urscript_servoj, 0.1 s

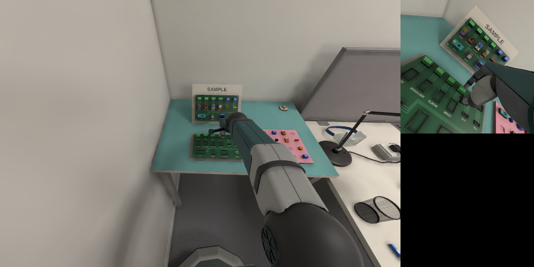R joints -84 39 76 27 3, 110 697 54, -4 1 -100, 14 99 1, 10, tips 15 29 125, 15 65 126, 6 43 74. Torso joints 476. Base. Head 83 49. Camera -51 251 604, 7 65 -76, 99 -11 0
servoj([-1.4746, 0.6893, 1.3193, 0.4799, 0.0605])
rq_move(228)
set_thumb([0.015, 0.029, 0.125])
set_index([0.015, 0.065, 0.126])
set_middle([0.006, 0.043, 0.074])
set_torso([0.476])
set_base([0.000, 0.000, 0.0000])
set_head([1.4561, 0.8612])

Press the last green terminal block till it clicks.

servoj([-1.4728, 0.6833, 1.2877, 0.5249, 0.0585])
set_head([1.4578, 0.8615])
